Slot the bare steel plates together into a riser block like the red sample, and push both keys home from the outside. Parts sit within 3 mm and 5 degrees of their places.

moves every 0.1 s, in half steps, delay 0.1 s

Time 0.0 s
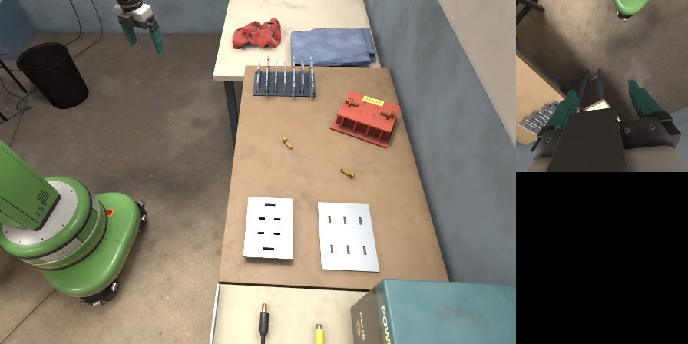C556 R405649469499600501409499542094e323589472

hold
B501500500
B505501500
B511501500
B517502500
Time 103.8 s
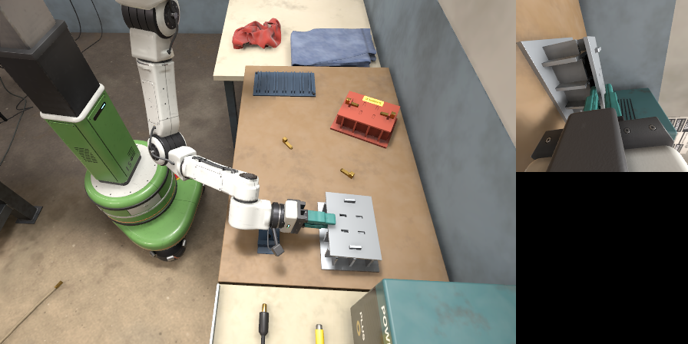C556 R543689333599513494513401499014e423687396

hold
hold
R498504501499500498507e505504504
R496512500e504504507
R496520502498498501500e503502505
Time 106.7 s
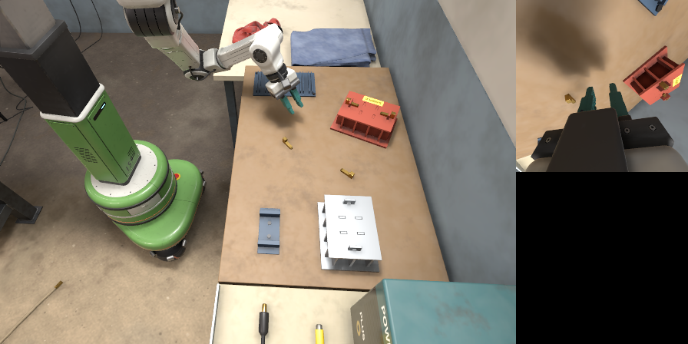C556 R526693444543588480580473553028e436680491

R488500606484494529500e497466542
R491500582487496523500e501472531
R495500555492496515500e502482521
R496500527
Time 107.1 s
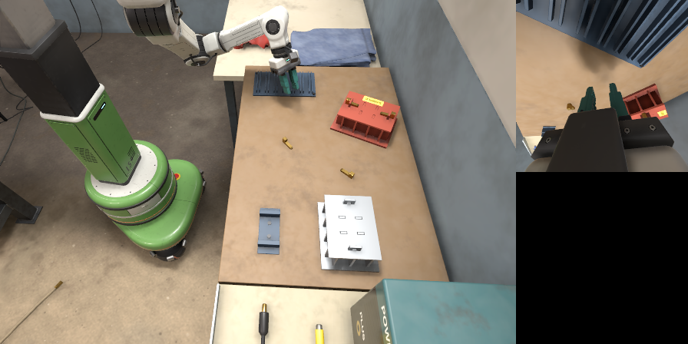C556 R523693466525592471581496558028e435673500

R498500510499500503500
hold
hold
hold
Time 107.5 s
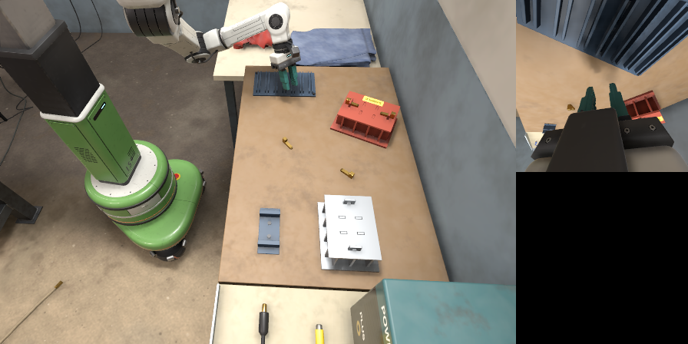C556 R523694470522593470581500559028e435672501

hold
hold
R501502497
R501504497
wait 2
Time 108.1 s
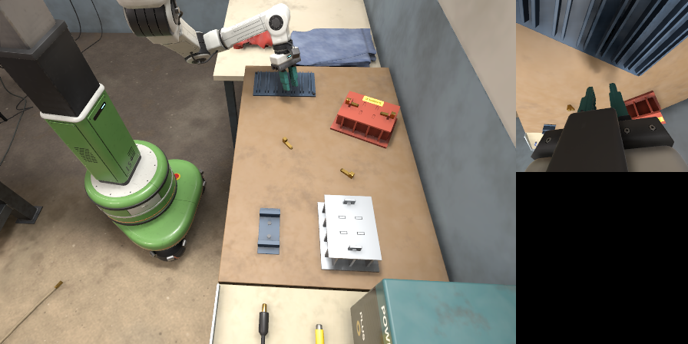C556 R523694470522593470581500559028e435672501

hold
B500497500
B500488500
B500475500
B500463501
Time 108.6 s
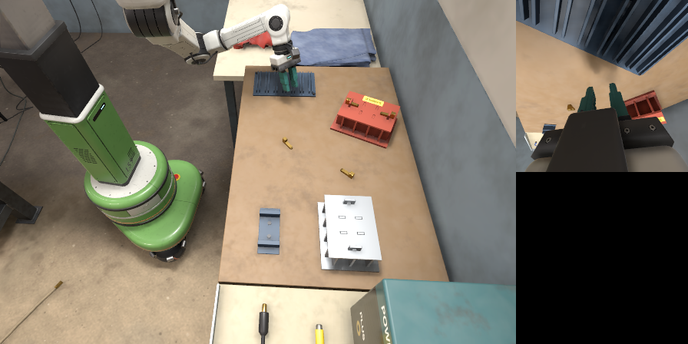C556 R523694468522593470581500559028e435672499

B500453501
B500446501
B500443500
B500444500
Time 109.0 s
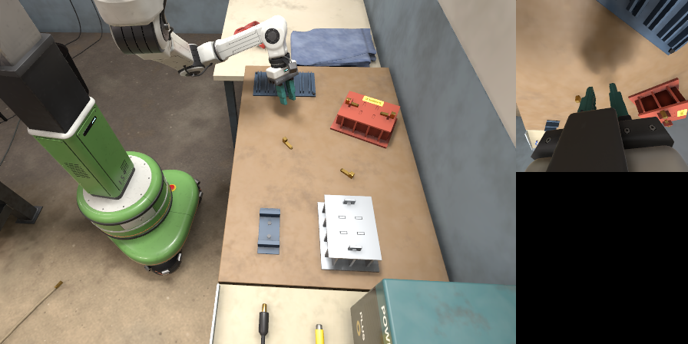C556 R519694448522593470581500559028e431672480

B500448501
B500455501
B500466500
B500478500
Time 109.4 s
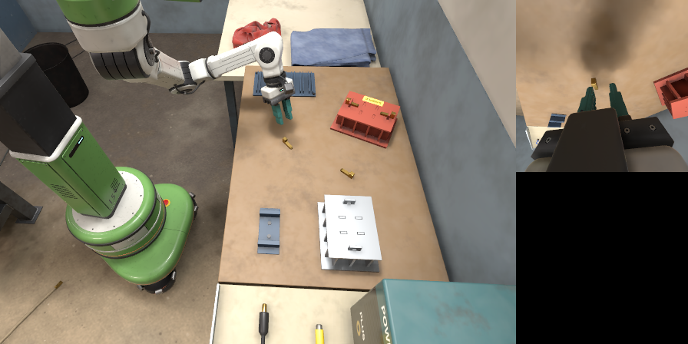C556 R515694426522593470581500559028e427672457

hold
hold
hold
hold
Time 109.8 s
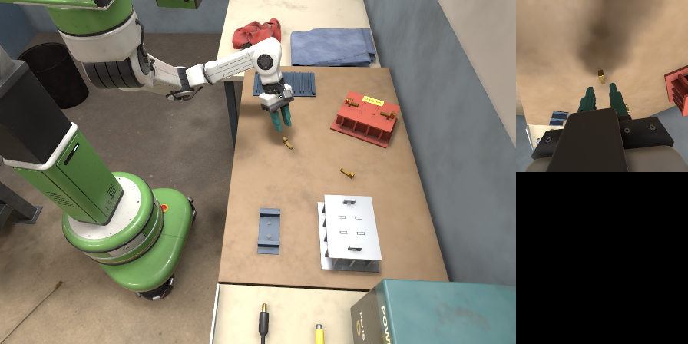C556 R514694421522593470581500559028e426672452

hold
hold
R501518497
R501536497
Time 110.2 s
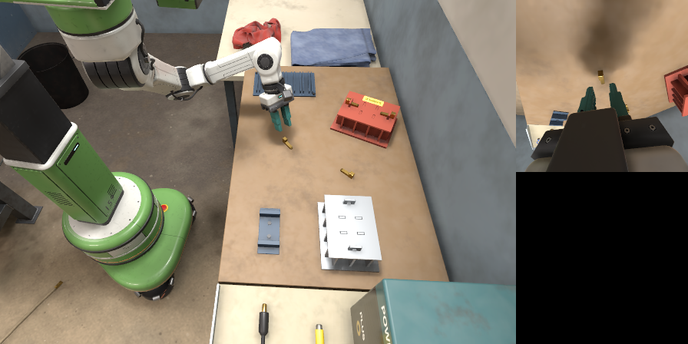C556 R514694421522593470581500559028e426672452

R501542497
R500538500
R500532500
R500526500
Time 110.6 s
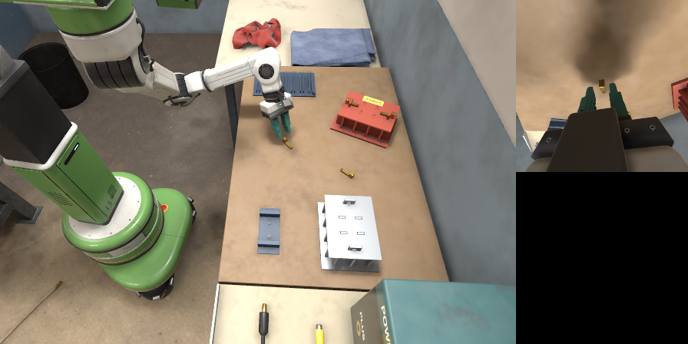C556 R514703421522593470581500559028e424676448

R499522498
R499520498e495502498
Re499498503
R501502502
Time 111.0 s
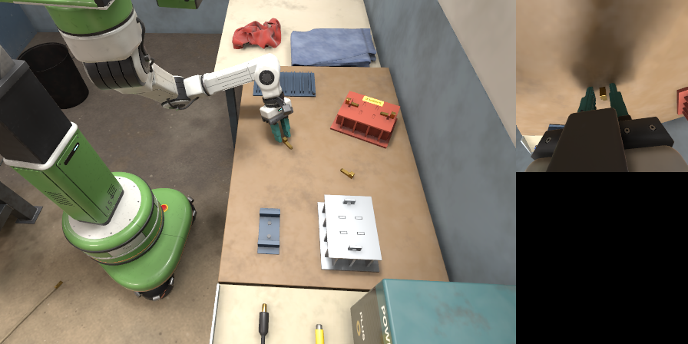C556 R514708420522593470581500559028e423677447

R500500500
hold
hold
R500498500500500500472
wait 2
R499500498
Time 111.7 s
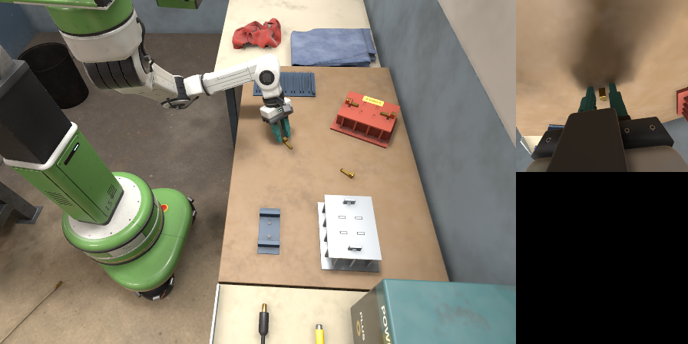C556 R514708421522593470581500559022e422677447

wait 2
R500500500
hold
R502490499
R503474494500502500500
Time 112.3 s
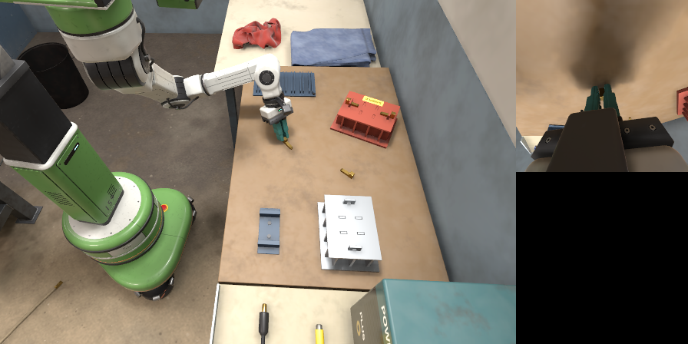C556 R514708420522593470581500559011e422677447

R518462475500510500500
R541462445500520500500
R559466419498526501500
R567470408497530499500e607468505
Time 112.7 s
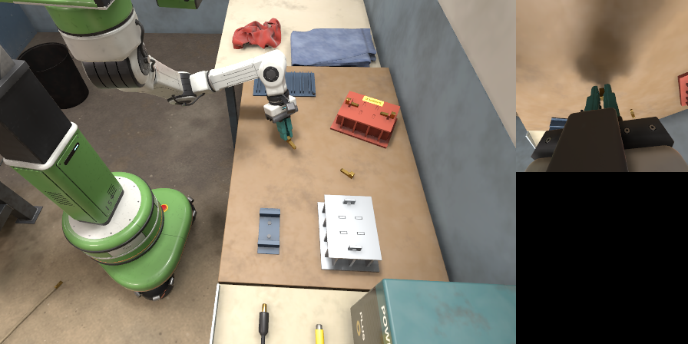C556 R519701415520593468585500553011e431674449

R568470406496532497500e610462499
R570470405496534497500
R570470405497532499500
R570470405499532498500
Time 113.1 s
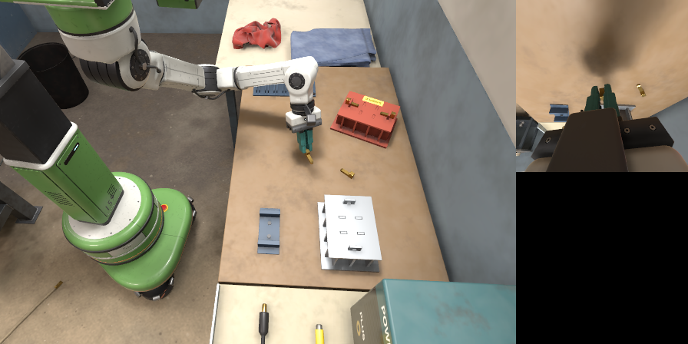C556 R533695395512592463595501532011e454667449

R570470405498532496500
R571472407496532497500e604448453
R563476417497530499500
R552484432499524498500
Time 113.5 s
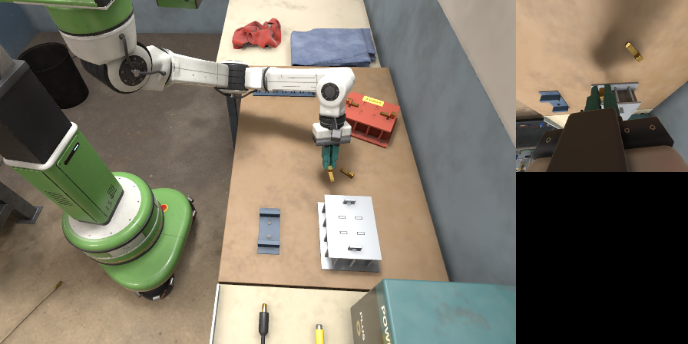C556 R547689375503592460600501509011e477657440

R536496452499516498500
R520510474499508498500
R509514491
R502510499
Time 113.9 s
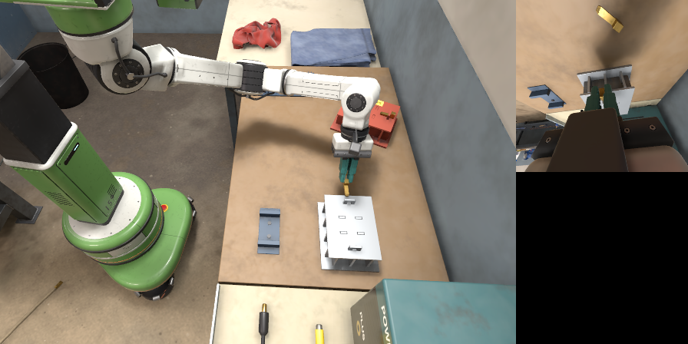C556 R555688364498591460600501496011e488652431

hold
hold
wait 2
R504504498498502501500
R509510495497504499500
